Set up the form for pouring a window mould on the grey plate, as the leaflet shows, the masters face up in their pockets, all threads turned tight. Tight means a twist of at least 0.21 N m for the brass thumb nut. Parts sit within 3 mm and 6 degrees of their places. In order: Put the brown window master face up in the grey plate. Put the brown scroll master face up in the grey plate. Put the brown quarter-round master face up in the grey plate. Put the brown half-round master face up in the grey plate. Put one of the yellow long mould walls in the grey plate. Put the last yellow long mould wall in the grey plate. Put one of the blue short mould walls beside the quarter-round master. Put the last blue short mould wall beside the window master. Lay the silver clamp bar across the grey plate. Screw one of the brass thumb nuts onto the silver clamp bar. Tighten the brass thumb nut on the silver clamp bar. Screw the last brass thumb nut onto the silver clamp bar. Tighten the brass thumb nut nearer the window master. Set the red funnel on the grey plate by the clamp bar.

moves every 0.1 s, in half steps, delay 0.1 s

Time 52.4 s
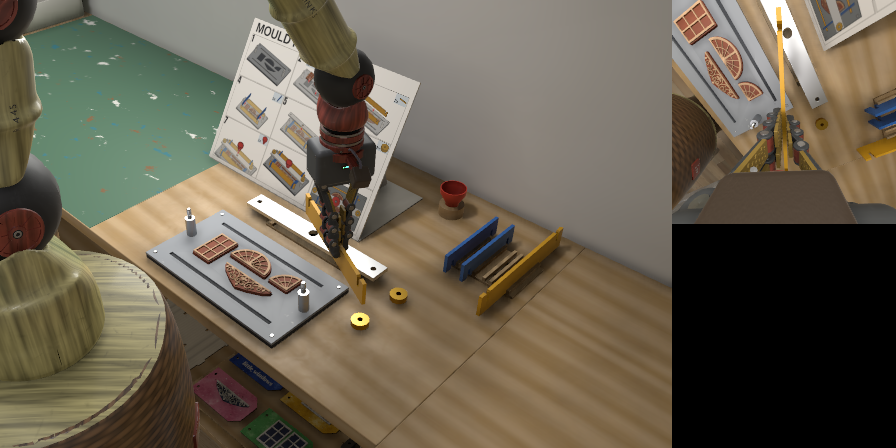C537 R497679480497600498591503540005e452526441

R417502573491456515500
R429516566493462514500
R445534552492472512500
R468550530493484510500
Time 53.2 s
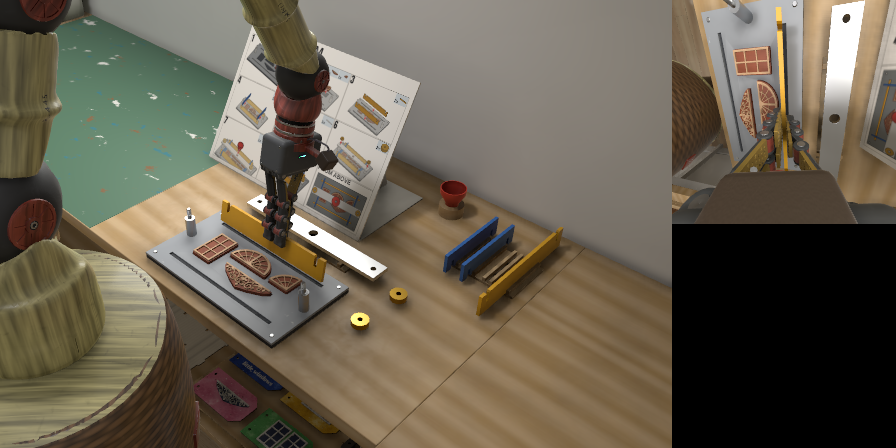C537 R475692499485597484566522572005e451537463

hold
R498496501
hold
hold
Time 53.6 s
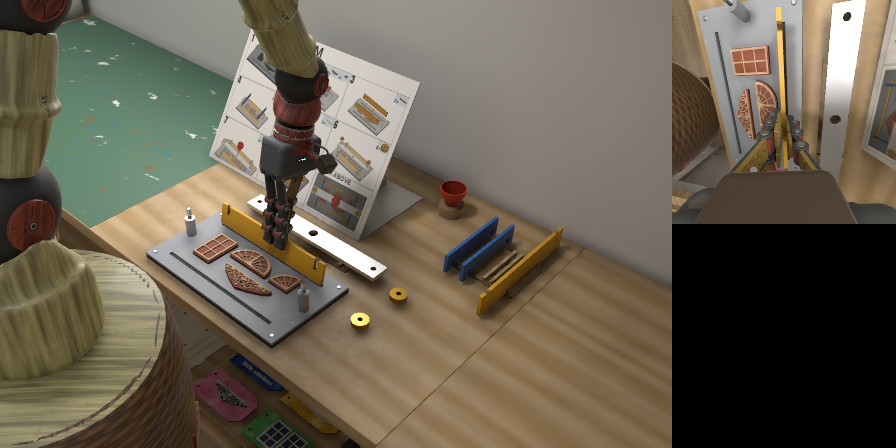C537 R475693499485598484566521572005e451538463

hold
R499500498
R501504497
R501506497
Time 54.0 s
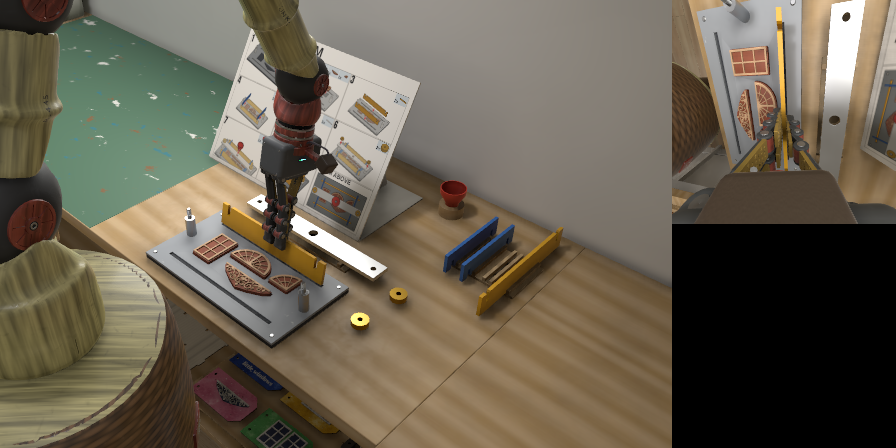C537 R475693500485598484567522571005e452538463

R499504498
R498502501
R499500503
R501500502
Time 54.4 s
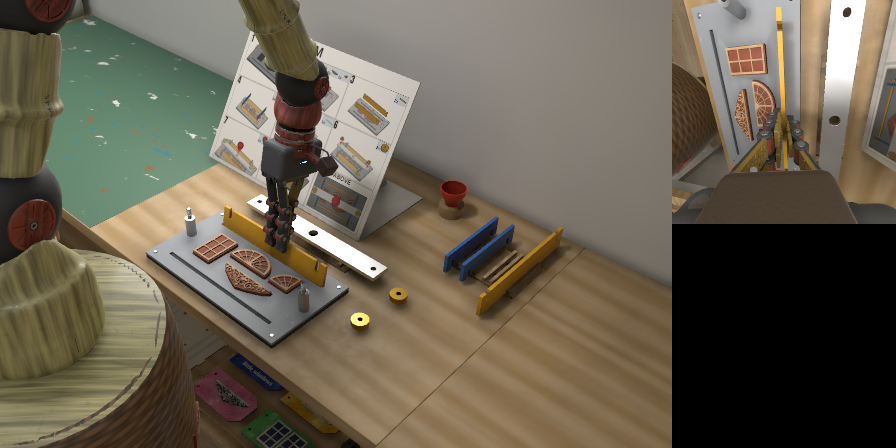C537 R476694500486598483567522571005e452539464

R503500501
R499500498509500496500
R498502495517500488500
R494502492519500485500
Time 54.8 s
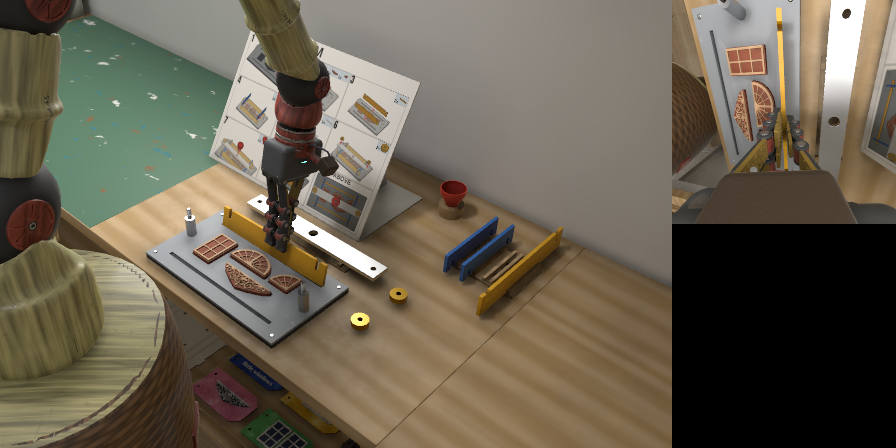C537 R476694500487598484567521572005e452539464

R493504490518500485500
R494504492515500489500
R495502494512500492500
R496502495506500495500
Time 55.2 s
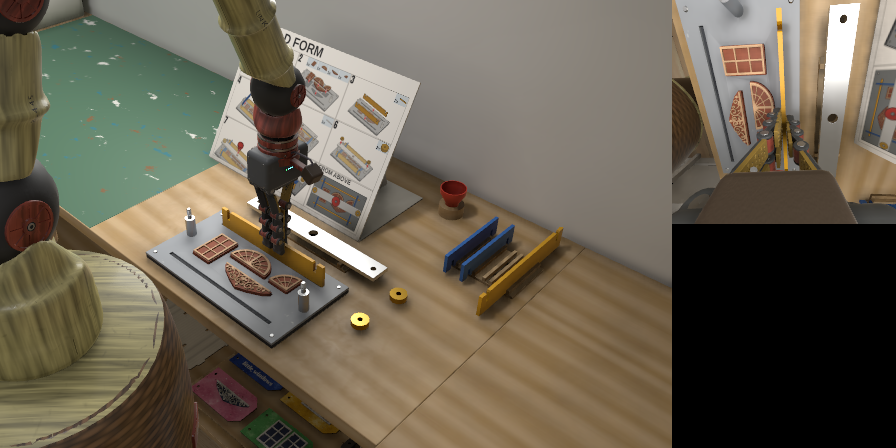C537 R475694499498600497568503573005e447534458

hold
hold
R498502496500500500510
R498502496500500500507
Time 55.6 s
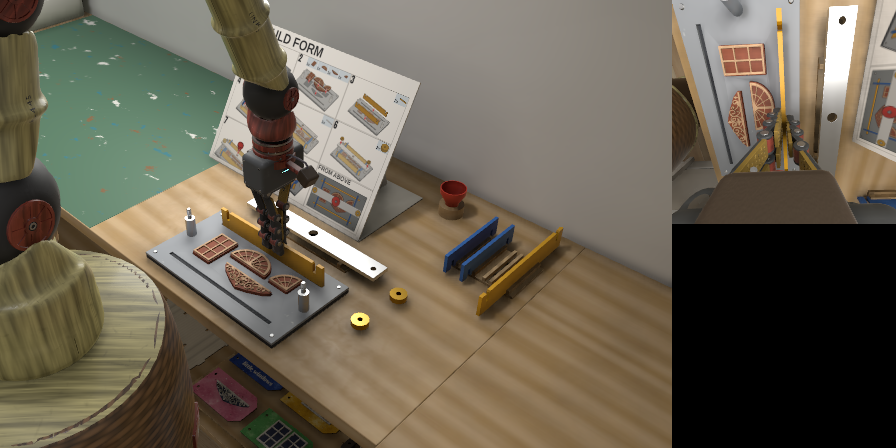C537 R474694498500600500568500573005e446534457

hold
hold
hold
R499496498502500499500
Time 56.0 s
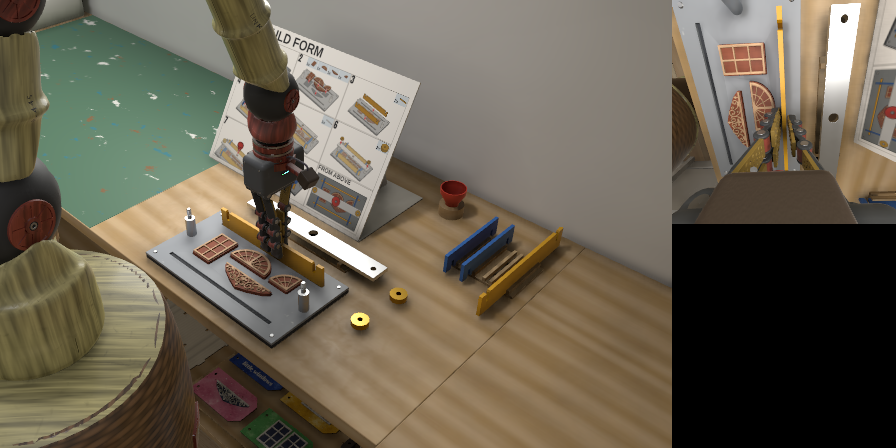C537 R474695498500600500568501573013e446534458

hold
hold
hold
hold
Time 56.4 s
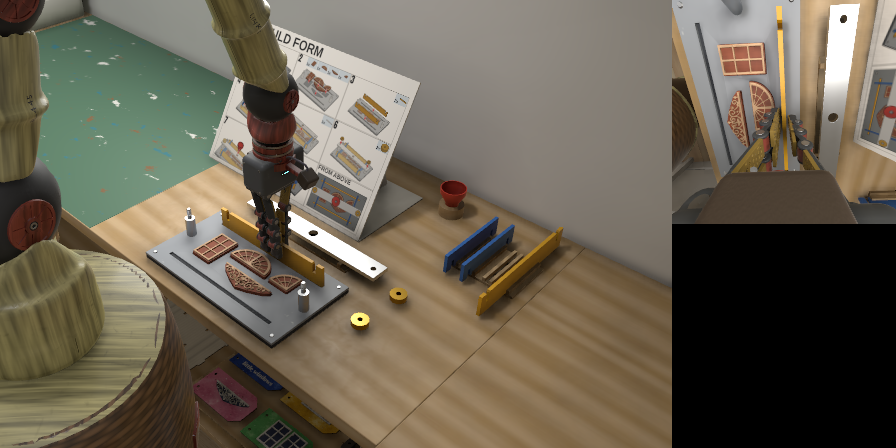C537 R474695498500600500568500573013e446534457

hold
hold
R499500498
hold
hold
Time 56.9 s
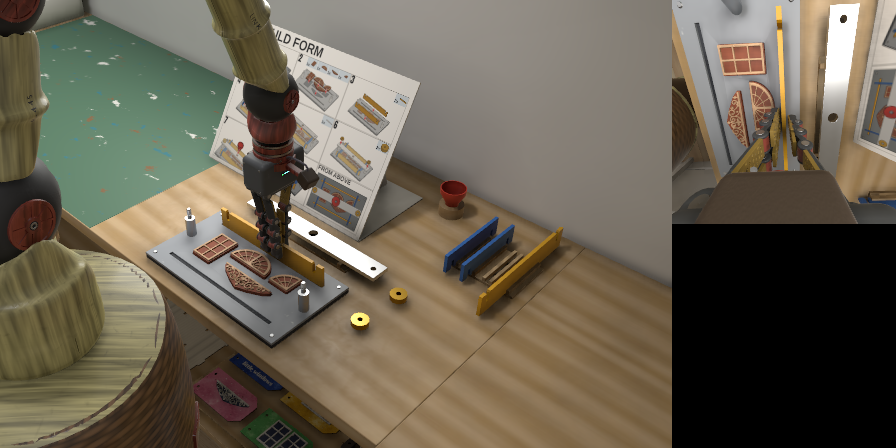C537 R474695498500600500568500573013e446534457

hold
hold
R499486498
R499472498
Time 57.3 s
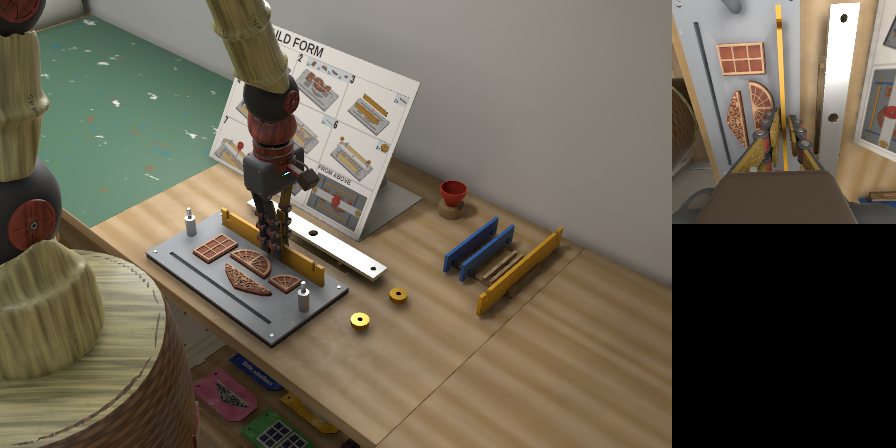C537 R475695498500600500568500573013e446534458

R505450498500504500500
R515434495500508500507
R543432493500520500500
R569442488500532500500
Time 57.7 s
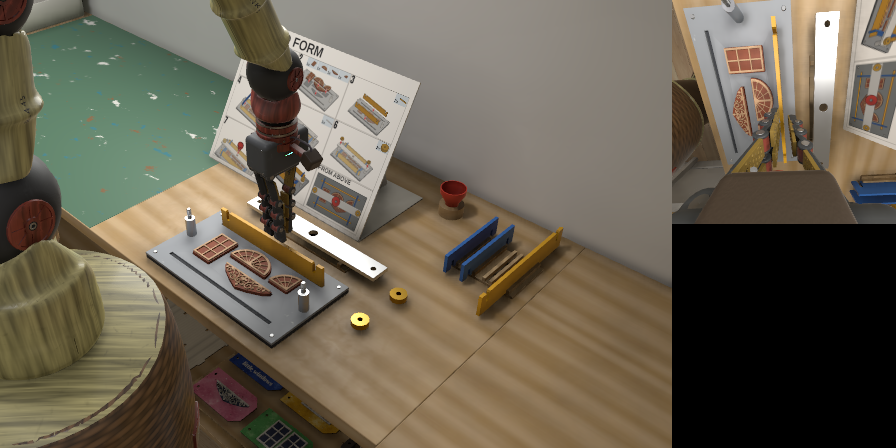C537 R477684498500600500571500570013e444528452

R595456487500542500500
R610468485498550501500
R615480483498552501500
R615488483499552498500
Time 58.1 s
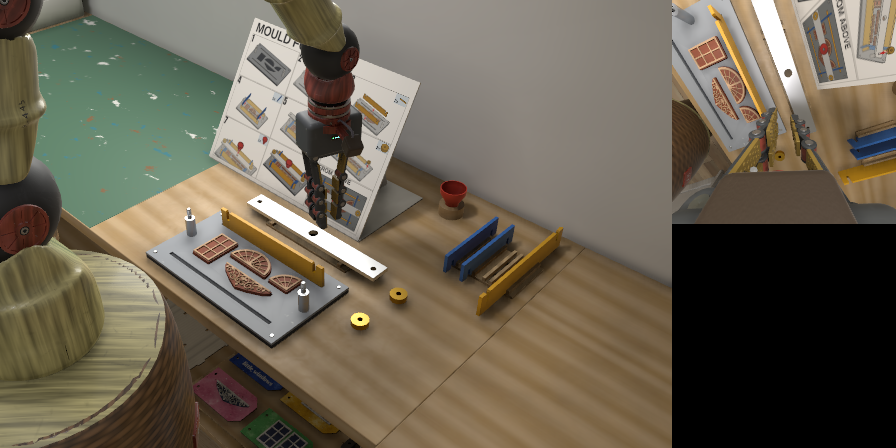C537 R499676495499600500591501543020e450526447

R615492483499554498500
R617494482499554498500
R617498482499554498500
R618498484498554496500
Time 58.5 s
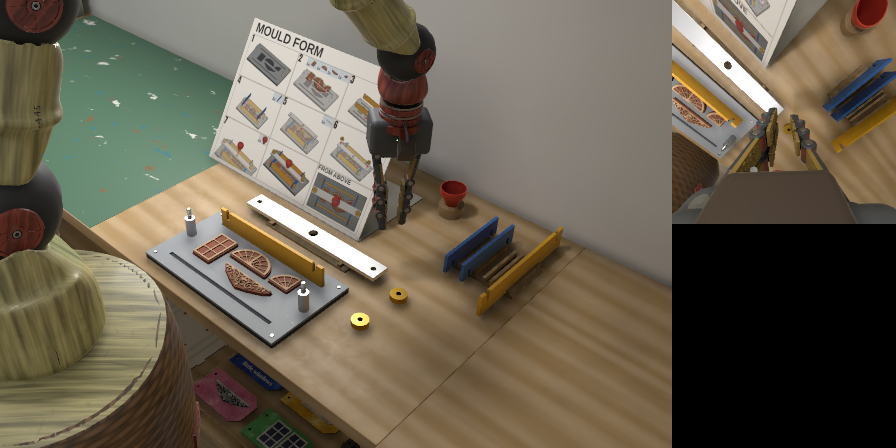C537 R525675491499600500600501504020e463532446

R618498484498554496500
R617500482501554497500
R617502482501554497500
R615504483499552498500
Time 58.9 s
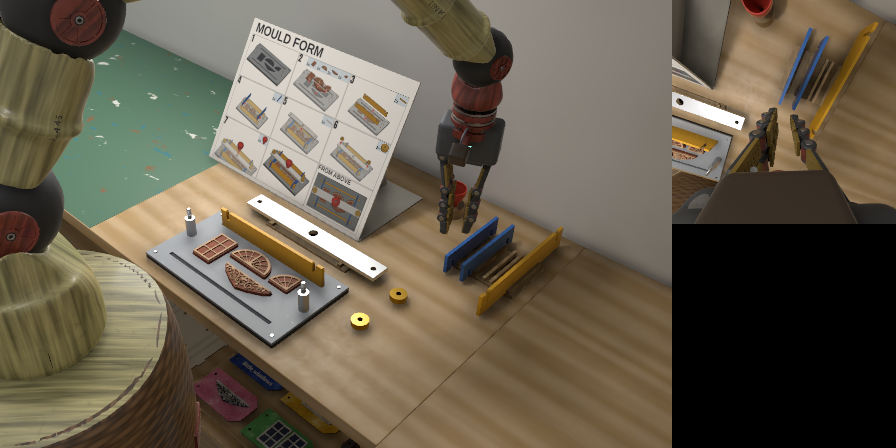C537 R551675487499600500593501463020e477541445

R603508486499548498500
R586514487499542498500
R558516491500528496500
R528516494500514496500
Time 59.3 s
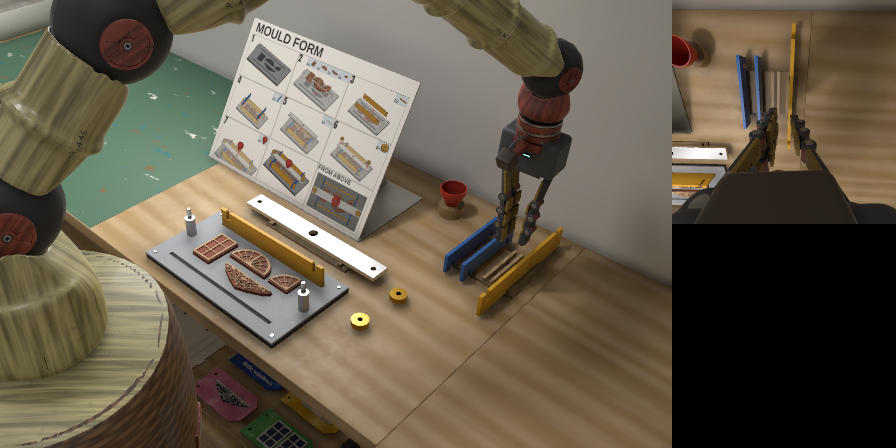C537 R573678484499600500575501434020e491553445

R507506497
hold
hold
hold
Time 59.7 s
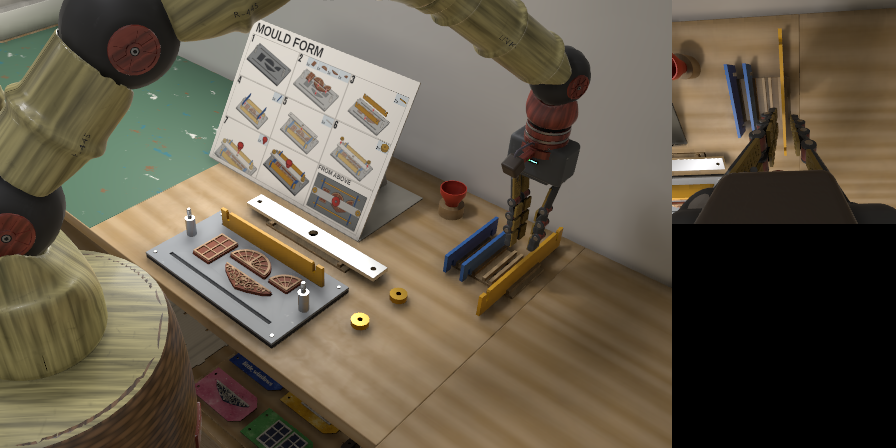C537 R575680484500600500573500431020e493556445

R499506498
R499516498
R497528499
R497534499
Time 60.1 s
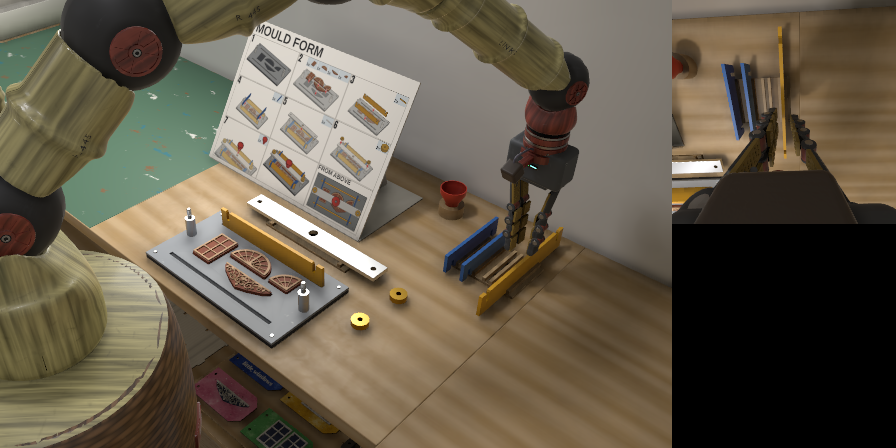C537 R575683484500600500573500431020e494558445

R497536497
R497532497
R497524499
R497520499
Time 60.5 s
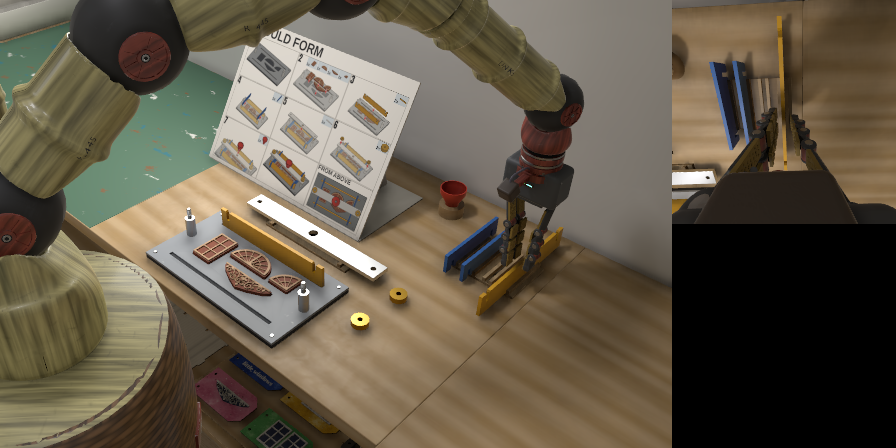C537 R575691484500600500573500432020e496562446

R497516497
R498512496500500500480
R499504498
R499500498
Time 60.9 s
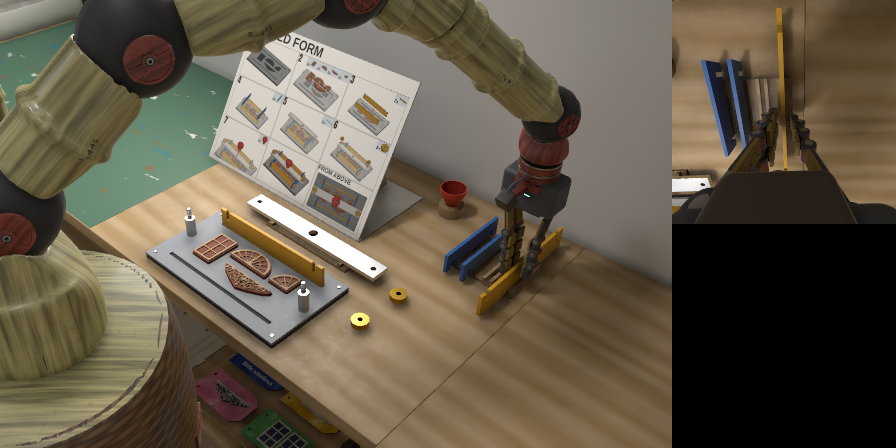C537 R575695484500600500573500432020e497565447

hold
R497496497
R497496497
hold
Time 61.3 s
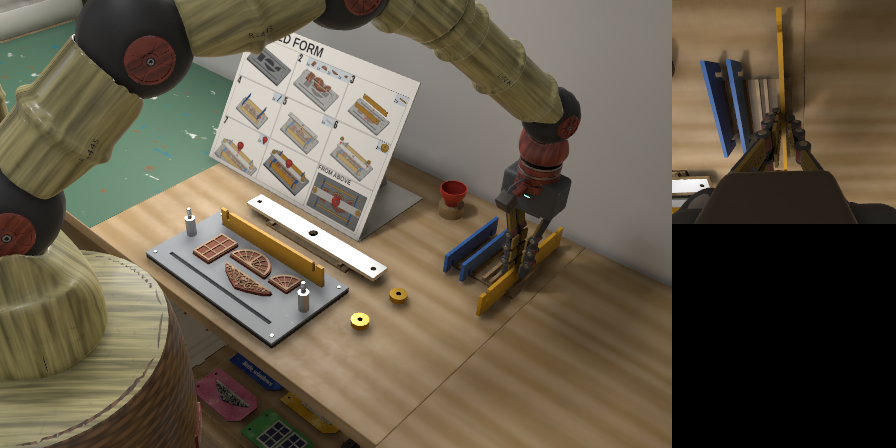C537 R575695484500600500573500432006e497565447

hold
hold
R497486497
R497476497
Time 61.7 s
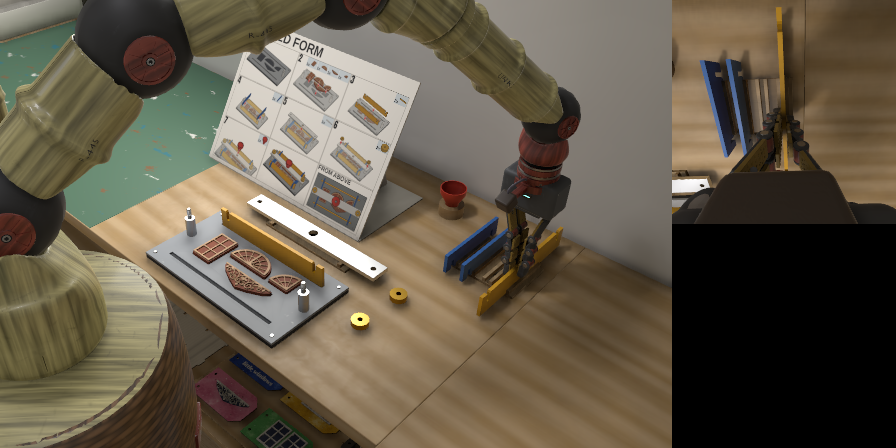C537 R575695484500600500573500432005e497565447

R499470498
R497468499
R486454498
R468438497
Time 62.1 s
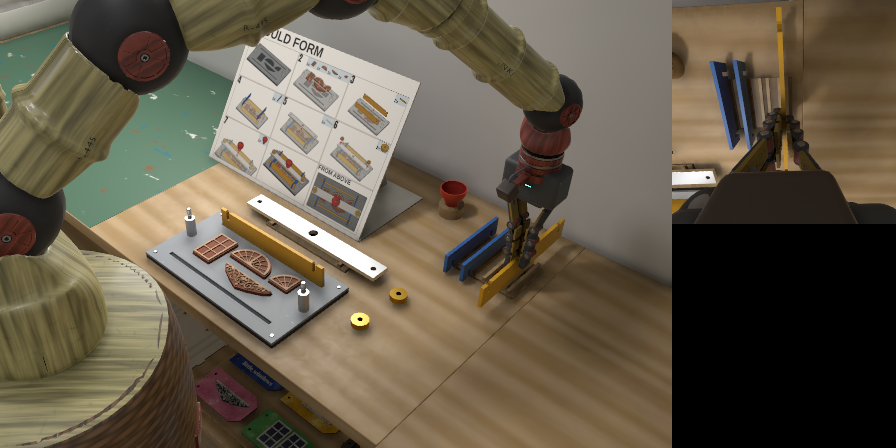C537 R575690484500600500573500432005e496562446

R436436494
R405448490
R388460490
R379468491501498502500
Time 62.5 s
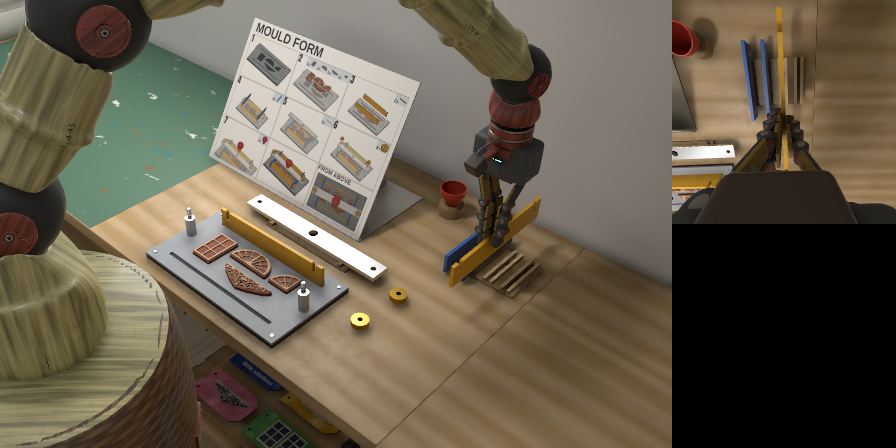C537 R559678483501600500573499432005e485548444

R377478490499494503500
R377486490499490503500
R376492489499484503500
R374494489501478502500
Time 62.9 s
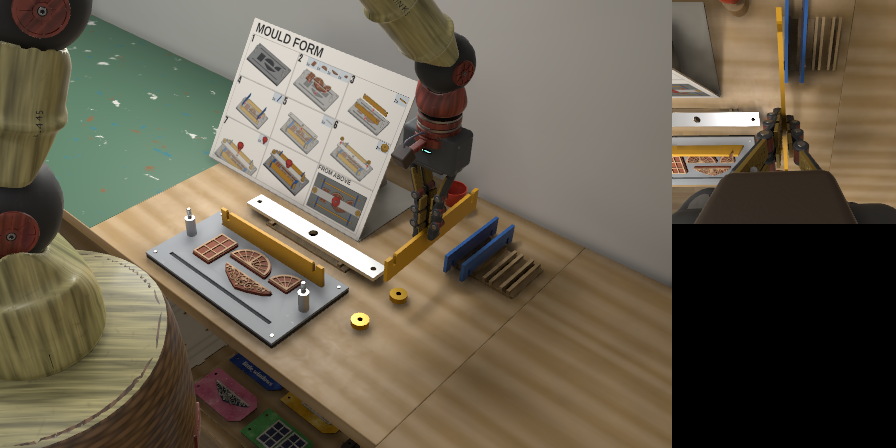C537 R533674482501600500577499436005e469534441

R372496490501466502500
R374496489499450503500
R377496490500434504500
R377498490502422508500
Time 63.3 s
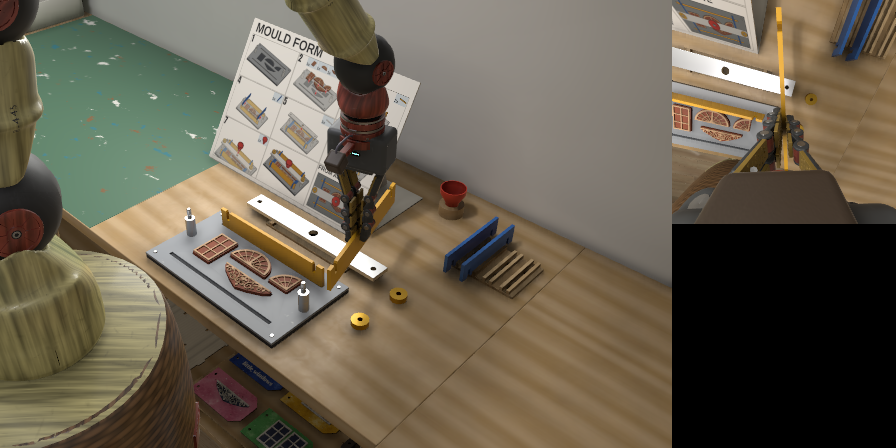C537 R505674480501600500593499462005e454525439

R379504490501416513500
R379510491499416516500
R383516494497416517500
R384526496495418518500
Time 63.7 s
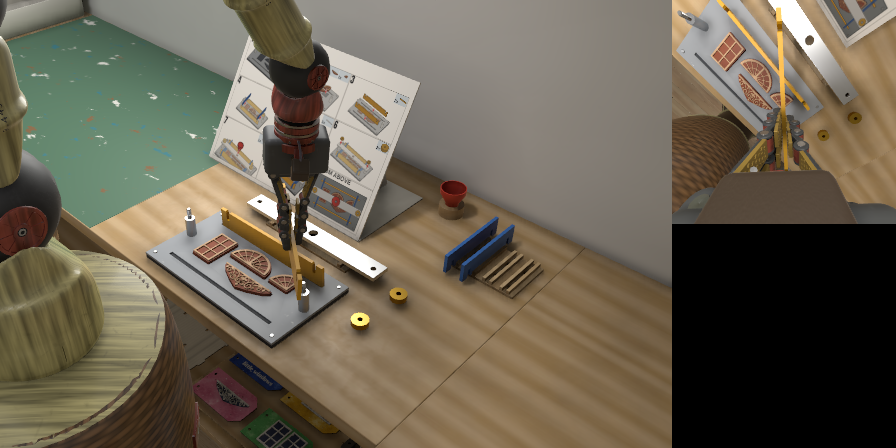C537 R479676478493600498597507523005e443521438

R391536497493426519500
R407546499494436516500
R437554498494456511500
R466554498496476506500
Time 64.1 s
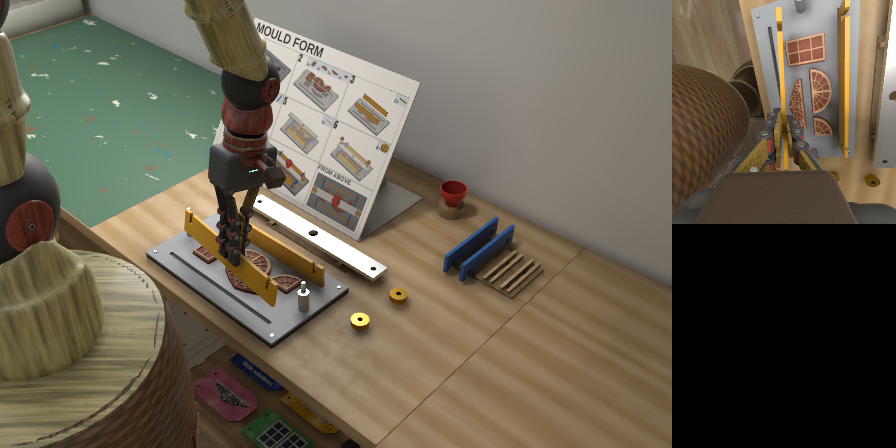C537 R458685478486598486572519567005e439524446

R487540500500490504500
R497520497
R499506498
hold
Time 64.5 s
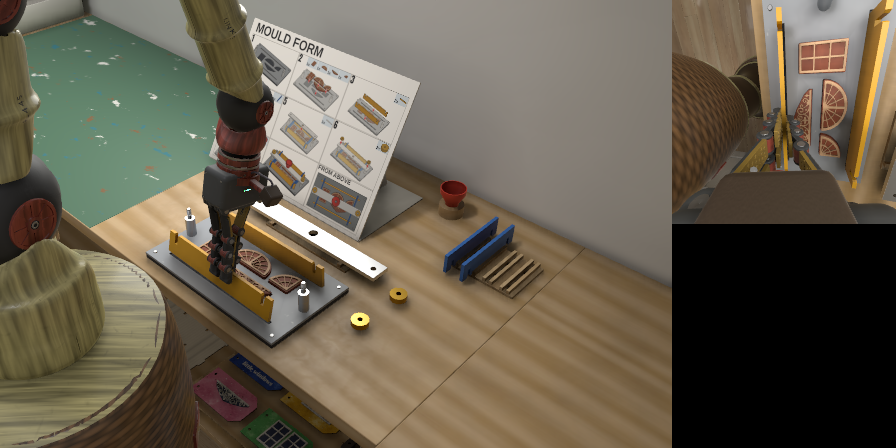C537 R455693478484598484567522571005e442530453

hold
hold
R501500497
R501504497500498500500
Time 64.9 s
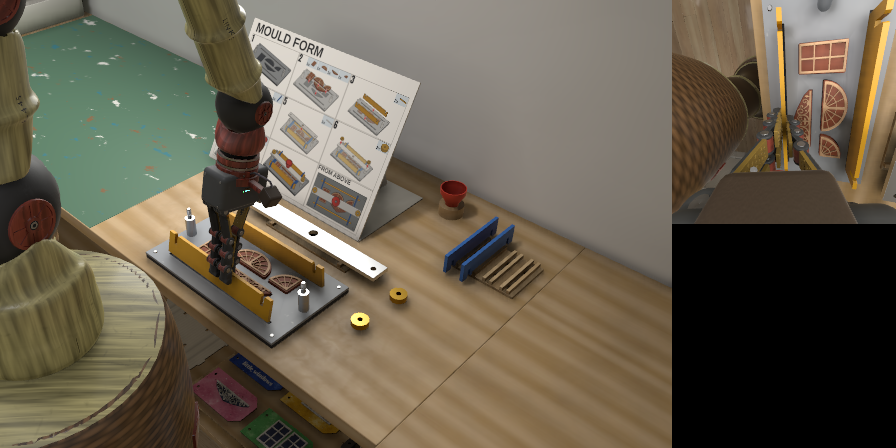C537 R455693478485598485567522571005e442530453

R501506497
R500504500
R498502501
R501502502
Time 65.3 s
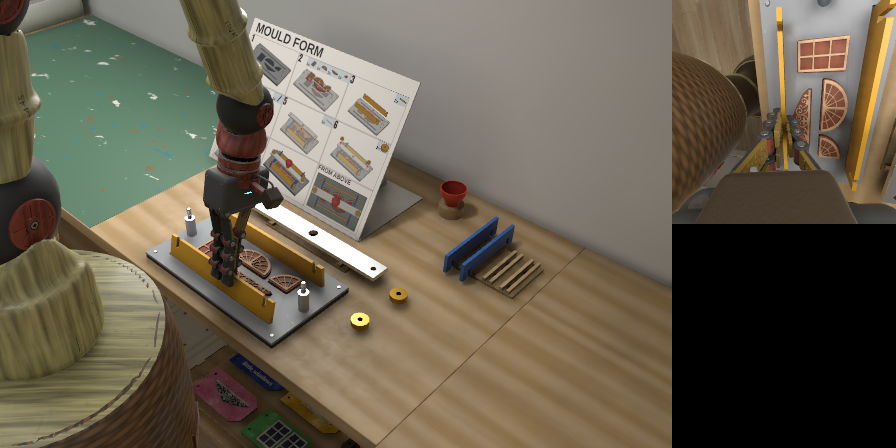C537 R456695478486598483566522572005e442532454

R501500502503500501500
R503500501504500500500
R500502500509500496500
R497504497515500489500
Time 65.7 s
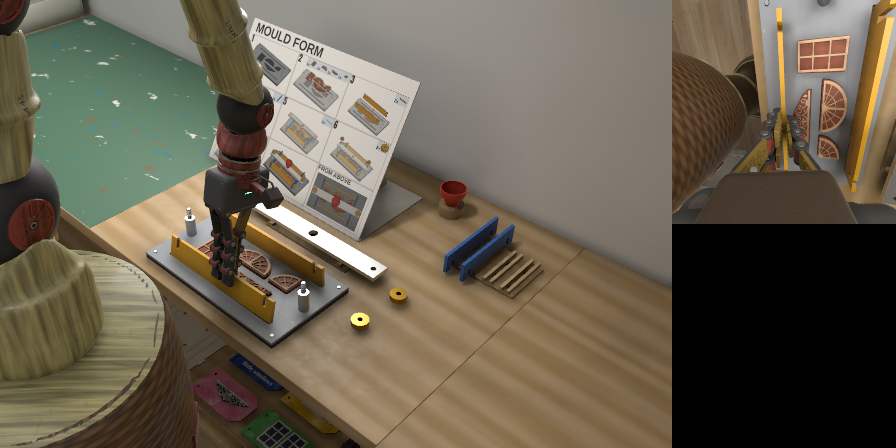C537 R456695479486598483566522572005e442532455

R495504494519500485500
R494504492519500485500
R494504492517500488500
R495504494511500491500
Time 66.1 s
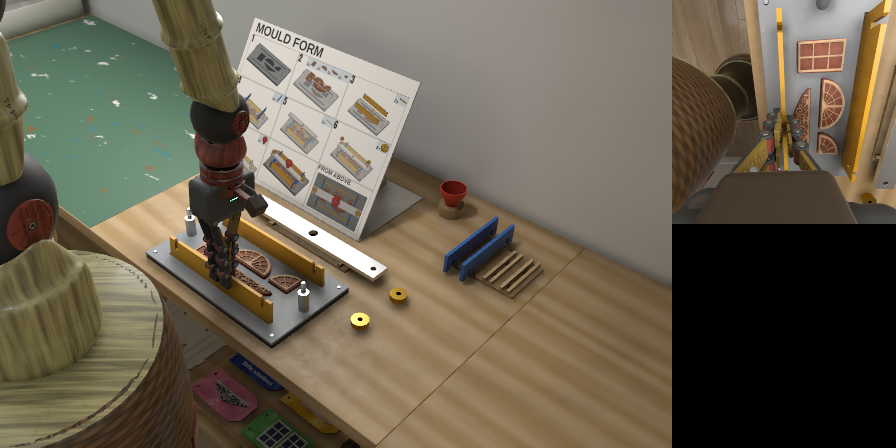C537 R454695477497600496568505573005e438529450

R497504497506500495500
hold
R499504498
hold
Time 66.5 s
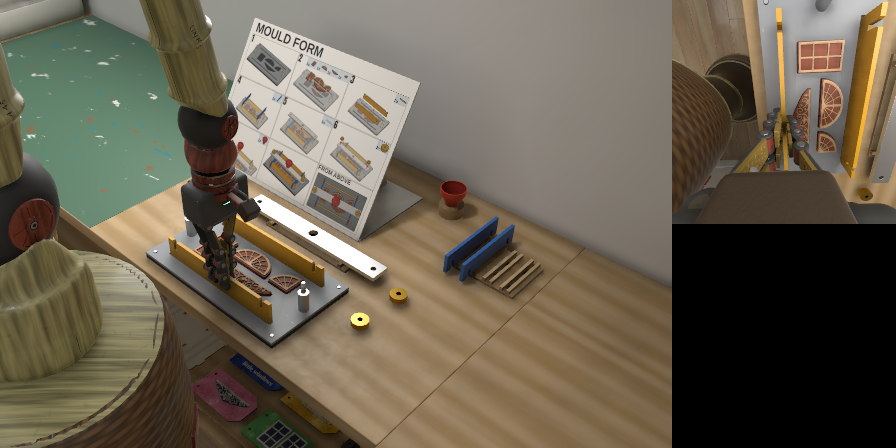C537 R454695477500600500568500573005e436528447

R499504498502500499510
R499504498502500499507
hold
hold
